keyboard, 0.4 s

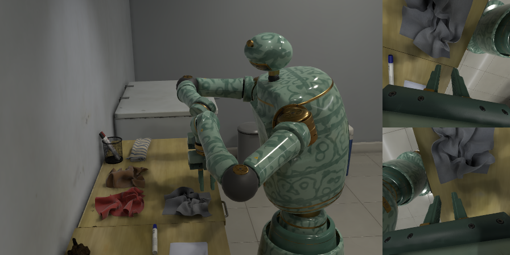R 28 620 1376, 0 100 1, -100 0 -8, 24. L 35 621 1210, 1 100 -1, 99 -1 13, 24. Base. Camera 1482, -1 33 94, 100 3 0

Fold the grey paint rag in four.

R> d2 f38 s6 q2 L> a3 f37 w4 q4
